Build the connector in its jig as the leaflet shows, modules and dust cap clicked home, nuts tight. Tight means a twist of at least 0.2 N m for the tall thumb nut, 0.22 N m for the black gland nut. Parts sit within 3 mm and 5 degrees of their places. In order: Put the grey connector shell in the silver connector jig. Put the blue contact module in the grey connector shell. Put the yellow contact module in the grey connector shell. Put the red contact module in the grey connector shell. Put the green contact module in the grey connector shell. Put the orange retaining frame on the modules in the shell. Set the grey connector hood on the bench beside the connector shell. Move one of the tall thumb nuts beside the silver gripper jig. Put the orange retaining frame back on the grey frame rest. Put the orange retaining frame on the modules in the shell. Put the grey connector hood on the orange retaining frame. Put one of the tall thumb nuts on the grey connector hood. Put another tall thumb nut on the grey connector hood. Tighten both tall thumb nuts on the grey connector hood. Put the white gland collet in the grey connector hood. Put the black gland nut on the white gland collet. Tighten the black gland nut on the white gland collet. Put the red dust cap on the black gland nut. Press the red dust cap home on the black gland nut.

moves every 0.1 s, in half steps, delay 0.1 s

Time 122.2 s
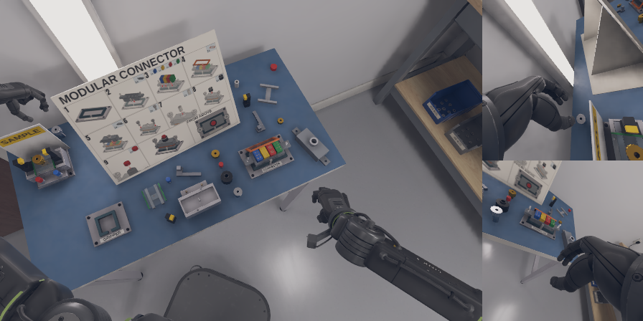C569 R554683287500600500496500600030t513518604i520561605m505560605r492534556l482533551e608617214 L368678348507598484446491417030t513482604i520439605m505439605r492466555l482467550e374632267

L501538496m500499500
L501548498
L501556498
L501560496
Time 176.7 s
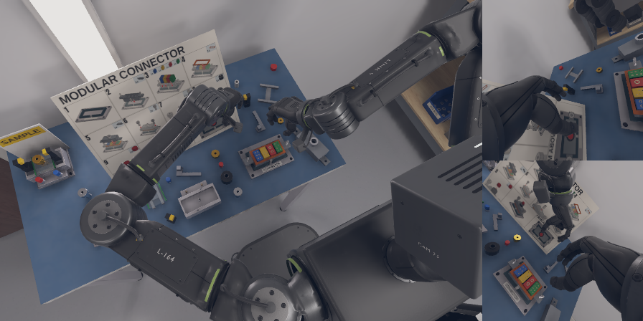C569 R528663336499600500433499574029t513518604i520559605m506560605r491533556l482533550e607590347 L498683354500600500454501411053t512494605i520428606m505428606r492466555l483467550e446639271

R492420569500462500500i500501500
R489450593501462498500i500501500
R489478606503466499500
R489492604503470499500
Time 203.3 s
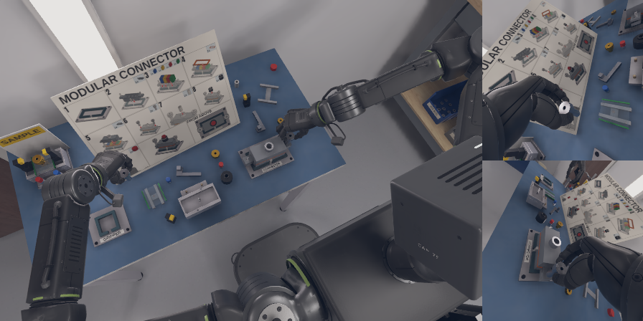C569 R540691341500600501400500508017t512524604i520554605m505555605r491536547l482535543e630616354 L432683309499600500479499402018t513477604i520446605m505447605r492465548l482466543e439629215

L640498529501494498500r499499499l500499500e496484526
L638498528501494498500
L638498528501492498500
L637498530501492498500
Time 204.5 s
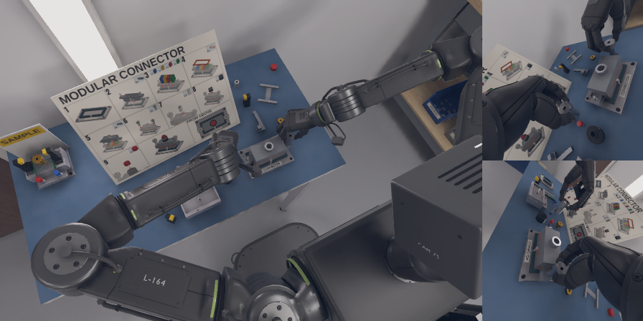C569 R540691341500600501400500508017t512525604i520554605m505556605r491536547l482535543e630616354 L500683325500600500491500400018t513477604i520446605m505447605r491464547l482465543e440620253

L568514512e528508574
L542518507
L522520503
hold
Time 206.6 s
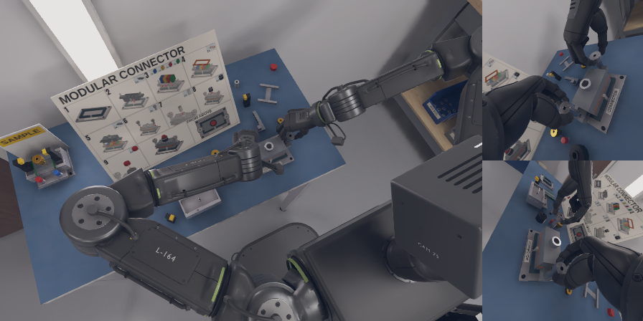C569 R540691341500600501400500508017t512525604i520554605m505556605r491536547l482535543e630616354 L510687327500600500491500400018t513477604i520446605m505447605r491464547l482465543e445623268

L501504498
L501506498
L501508498
L503510499
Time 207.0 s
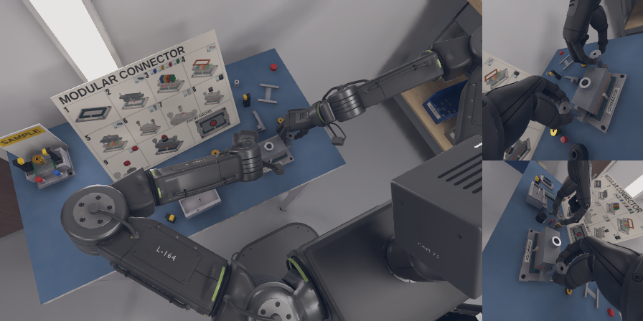C569 R540691341500600501400500508017t512525604i520554605m505556605r491536547l482535543e630616354 L510688327499600500492499400018t513477604i520446605m505447605r491464547l482465543e445623268

L503510499
L503510499
L501508498
L501506498
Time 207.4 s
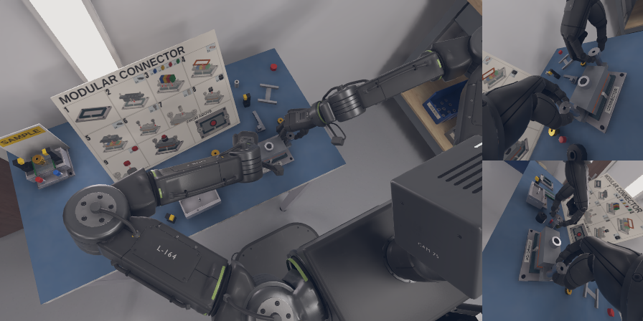C569 R540691341500600501400500508017t512525604i520554605m505556605r491536547l482535543e630616354 L510690327499600500492499400018t513477604i520446605m505447605r491464547l482465543e445624269

hold
hold
L503500499
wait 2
R503500499500514500500 L503498499500514500500
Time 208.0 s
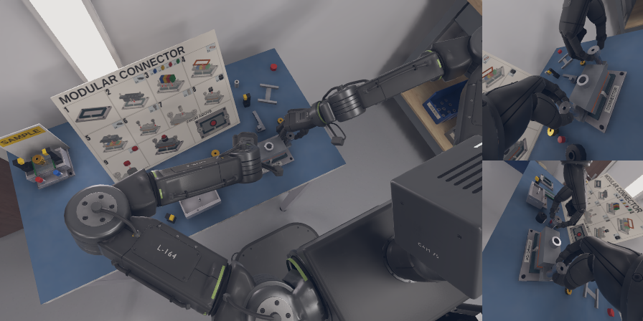C569 R540691341500600501400500508017t512525604i520554605m505556605r491536547l482535543e630616354 L510691327499600500492500400018t513477604i520446605m505447605r491464547l482465543e445625269

R503500499500530500500 L503498499500528500500
R503500499500542500500 L501498498502540501500e495484482
R503500499500544500500t501509498i499495499m500493498 L503500499502544501500t501490497i499506499m500504498
R503498499500532500500t500503499i500498499m500498499 L503500499500532500500t500497499i500502499m500502499
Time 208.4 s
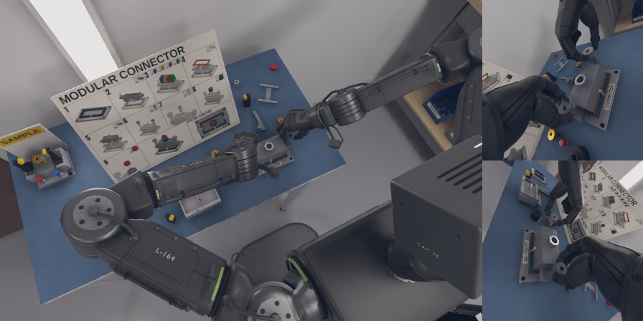C569 R540691341501600501402501521017t512525604i520554605m505556605r491536547l482535543e630619355 L510691327499600500480500402018t513477604i520446605m505447605r491464547l482465543e444624267

Rt500499500i500501500m500501500 Lt500501500i500499500m500499500
Rt500499500i500501500 Lt500501500i500499500m500498500
Rt500498500i500502500m500501500 L501498498t500502500i500498500m500498500
Rt500497500i500502500m500502500 Lt500502500i500498500m500497500
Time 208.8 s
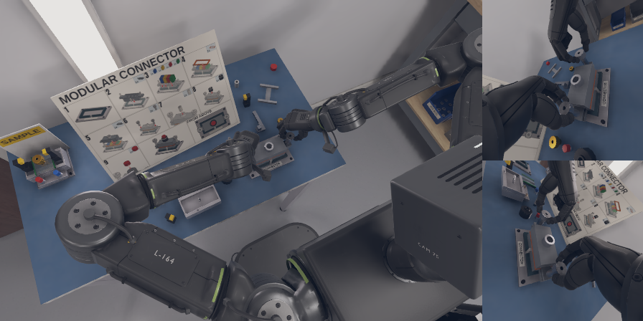C569 R540691341501600500406501535021t512523604i520555605m505558605r491536547l482535543e630621355 L510691327499600500466500406021t513479604i520444605m505446605r491464547l482465543e444622266

Rt500497500i499503500m500503500 Lt500504500i500496500m500496500
Lt500502500m500495500r500501501l500500501
Rm500500499 Lr500502503l500500502
Rm500499500 Li500499500r500501505l501502504
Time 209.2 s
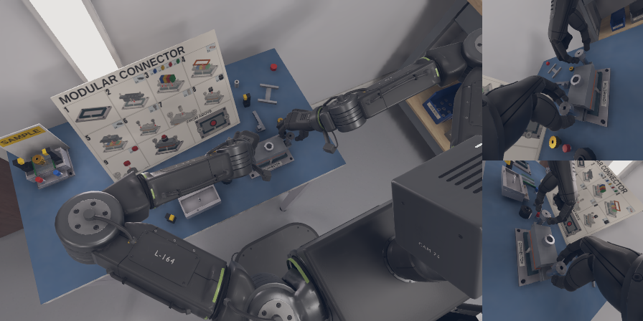C569 R541691341501600500406501535026t512521604i520559605m505560605r491536547l482535543e630621355 L510691327499600500466500406028t513482604i520441605m505441605r491465547l482465543e443622265

Rt500499500i500501500r500500502l501498502 Ll500501503
Rt500498500m500500501r500498505l500498505 Lr500500502
Rm500501500r500499503l500499503 L503498499r500500502l501501502
R502498501499500502500i500501500r500499505l500500502 L503498499501500498500l501501503
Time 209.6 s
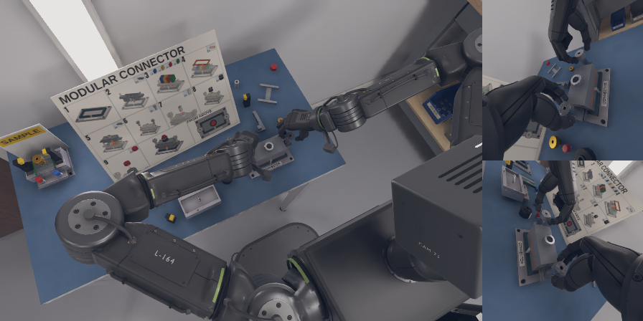C569 R541691341501600500406501535027t512520604i520560605m505560605r491535549l482533545e630621355 L510691327499600500466500406030t513482604i520440605m505439605r491466552l481466547e443622265

R502498501499494502500r500499504l501500501 L503498497501494498500r500500502
R503500499498462499500e504474495 L503500497501462498500r500500502
R503500497498426499500l500500501 L501498498500428500500
R503498499500408500500l500500501 L503498499500408500500r500500501e526522557
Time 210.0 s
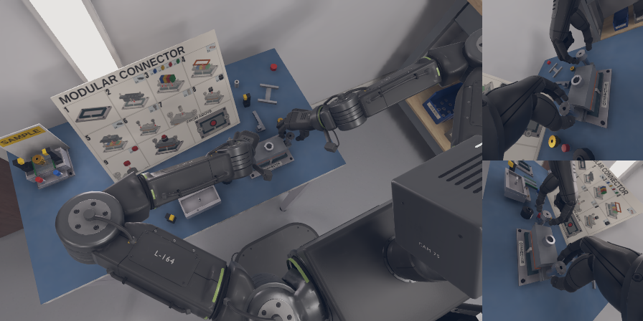C569 R541691341501600500404501528029t512518604i520560605m505561605r491534554l482533547e631620355 L510691327500600500472500404030t513482604i520440605m505439605r491466554l482467550e444623266

R499496504501408503500l500500501e484466497 L502498501502406501500r500500501e537500573
R496494505501410503500l501500501e496530507 L503498499502406501500e556466586
R497496503499402502500l501500501 L504498499502400501500e590410603
R501496498497392503500l500500502 L503498499499392502500e627372609
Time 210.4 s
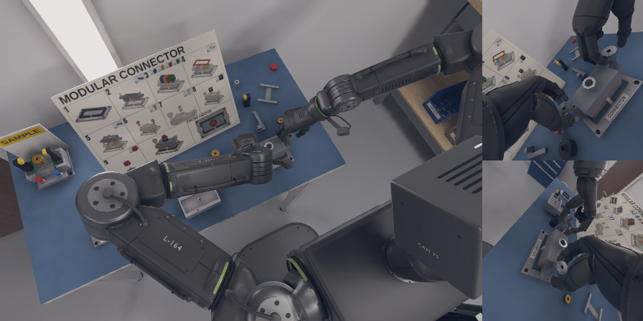C569 R541691341502600501403502476030t512518604i520561605m505561605r491534555l482533548e629614354 L511691327501600499525499403030t513482604i520440605m505439605r491466555l482467550e449624277

R501496496497384503500 L498498499501386504500e647366598
R500496494497382503500t500503500i500496500m500496500l500500501 L496496499501382504500t500496500i500505500m500504500e645392577
R498498493497382501500i500495500m500495500 L494494498501382504500m500505500e631424557
R497498495497396501500t500503500m500498500 L497494497499396502500t499496500i500505500e601454539
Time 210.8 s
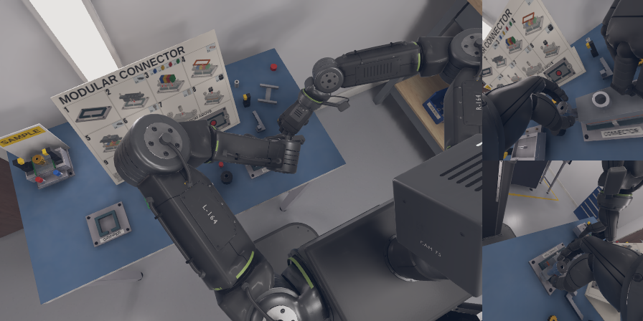C569 R541691342501600501437501422029t512519604i520560605m505560605r491534555l482533550e623625357 L511691327501600500578499437028t513481604i520441605m505440605r491466555l482467550e470604293

R497498497499432502500t500503501i500495500m500501500 L499496497499432502500t499497500i500504500
Rt500503501 Lt500497500i500501500m500499500
Rt500503500i500499500 Li499503499m500502499
Ri500498499m500497499 Lt502492498i499505498m500505498r500500498l500500498
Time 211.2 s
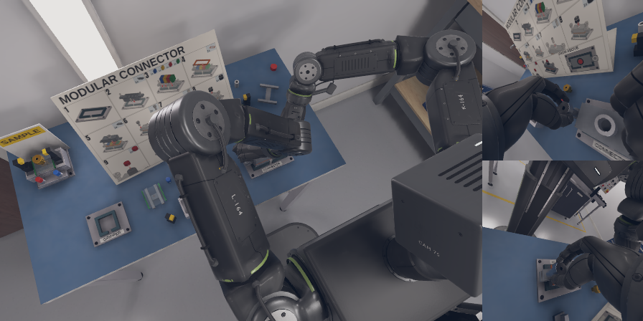C569 R541691341500600499479499402022t512522605i520555606m505559605r491534555l482533550e614628359 L511691327500600500598500479021t512478604i520445606m505443605r491466555l482467550e483598298

Rt501507498i500496499m500495499r500500498l501500498 Lt502487496i499509497m500508497
Rt501505498i500497499 Lm500507498r500500497l501500498
Rt501506498i499496499m500497499r500500497 Lt502491498i499507499m500505499l501500498
Rt501507498i499495499m500496499l501500498 Lr500500498
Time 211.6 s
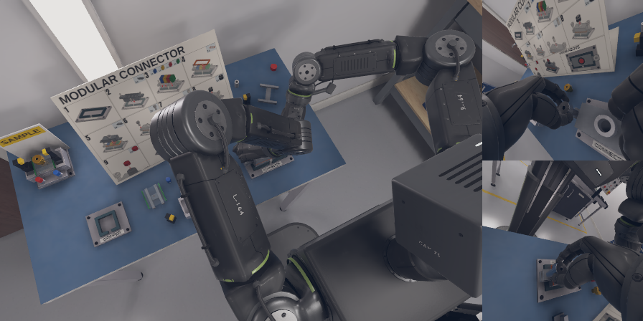C569 R541691341500600500480500402019t513524604i520554605m505557605r491534553l482533548e613628359 L511691327500600500598500479018t512476604i520445605m505445605r491466553l482467548e483598298

R499498496t501509498r500500498 L499498497r500500498l500500498
Ri499494499m500496499r500500498l500500498 Lr500500498l500500498
Rt501510498r500500498l500500498
Rr500500498 Li499506498m500504499r500500498l500499498
Rr500501498l500501498
hold
R499500497500502500500t501511497m500496499r500501498 L501498498500502500500t503489497r500499498l500499499
R499500497500536500500t501513496i499494498m500495498l500501499 L501498498500534500500t503487497i499507498m500505498e504478489
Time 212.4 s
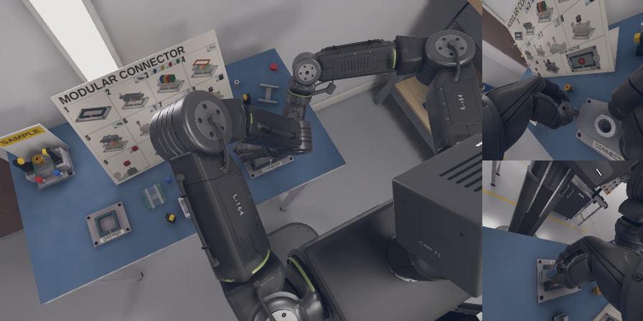C569 R541691341500600500480500402018t513524604i520553606m505556605r492534549l482534544e613628359 L510691327500600500598500479019t512477604i520446606m505445605r492466549l482466544e483598298

R499500497501582498500t501514496i499493498m499494498r500501499 L499498497500578500500t503487496i499508498
R501498498501616498500t501516495i499491497m499493498r500501499e582480487 L499498496500614500500t503487496m500506498r500499499
R501498498500632500500t501517495 L501498496500630500500t502485495i498509497m500506498e414500447
R501500498499626502500t502518494i499490497m500491497r500501499 L501498496500624500500t501483494i498511496m500507497e394522438
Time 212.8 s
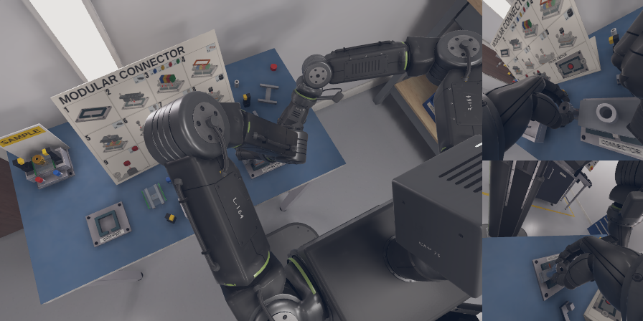C569 R541691341501600501446501416017t512524604i520553605m505555605r492535548l482535543e621627358 L510691327500600500584500446018t514476604i521445606m505445605r492465547l482465543e481594295

R499500497499614504500t503519494i498490497 L501500496500610500500t500482494m500508497r500499500e381546432
R501498498499602502500t503518494e518440485 L499500497500600500500t500483494e386556425
R501498496499596502500 L501498498501594498500e390564418
R501500496499594502500t502517495i498490497 L499498497501594498500e402564413
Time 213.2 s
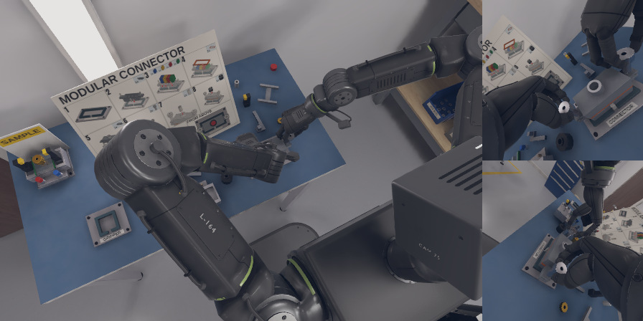C569 R540691341501600501404501471017t512525604i520553605m506556605r492536547l482535543e629617355 L510691327500600499531499405017t514475604i521446605m505445605r492464547l482465543e463599284

R501500498499598502500t502515495m499491497 L498498499503594499500e421558420
R501498498501610503500i499491497m499492497 L499500497500604500500e439542428
R502498501501618503500t503513496i499492497m500493497 L501500496501614498500e474508456
R502498501503604503500t502512497 L501498498501600496500
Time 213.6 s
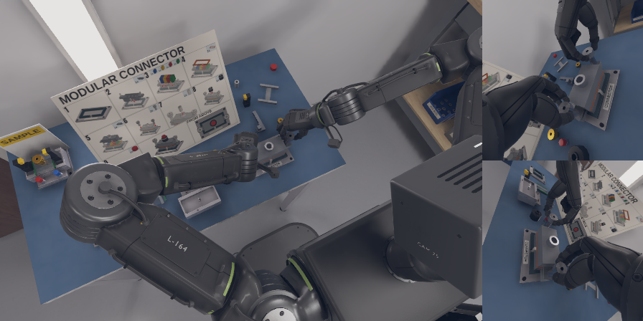C569 R540691341502600499404502528017t512525604i520553606m505556605r492536547l482535543e630620355 L510691327499600499475499403017t514475604i521446605m505445605r492464547l482465543e449608271

R502498501503578503500 L502498501501574496500e537432516
R502498501502558501500t501515495i498491497m499492497e448506510 L501498503501552496500e548432528
R503498499502548501500t501517494e447488508 L501496504503542499500
R503498499501544498500e442478504 L501496504504540501500
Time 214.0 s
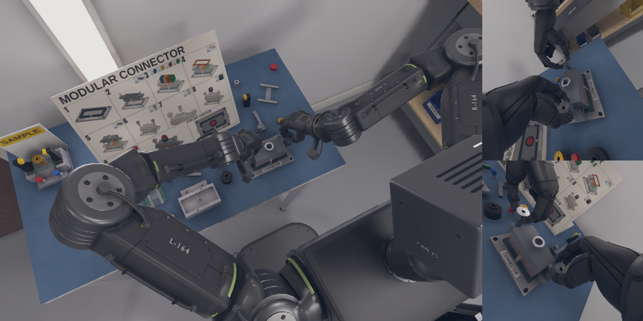C569 R540691341500600499430500572017t513524605i521553605m505555604r492536547l482535543e622625357 L510691326500600499431499428017t513475604i521446605m505445605r492464547l482465543e452601270

R503498499501544498500i498490497m500491497e442472502 L502498501502542501500
R501498498499560497500t501514495i498491497m500492497e410432494 L501500498500558500500
R503500499499590497500t501512497i498492498m500493498e358380471 L501500498500588500500
R504498499501616498500e327362444 L501498498500616500500t499482494m500507497
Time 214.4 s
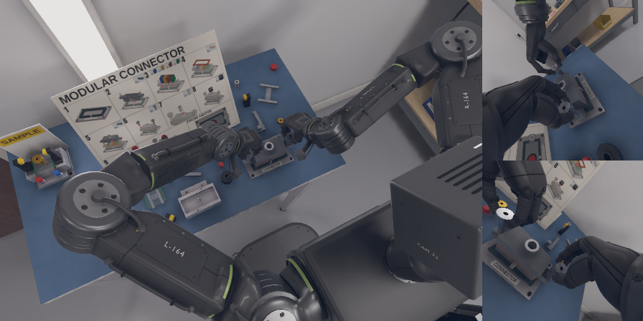C569 R540691341500600499453501588017t513525604i521553605m505556605r492536547l482535543e612620358 L510691327499600500415499448017t515476604i521446605m505446605r492464547l482465543e448610269

R504498501503632497500t502514496i498491497m500491497e329378425 L501498498499632497500
R504498499504614499500t501507498i499495499m500496499e366414427 L503496499499612496500t499491498i499505499m500504499
R504498499503572499500t499500500i500499500m500501500e419446446 L504498499499568496500t501501500i500501500m500501500
R506498500502506501500t499500500i500501500 L505498497500506500500t501502500i500499500m500500499
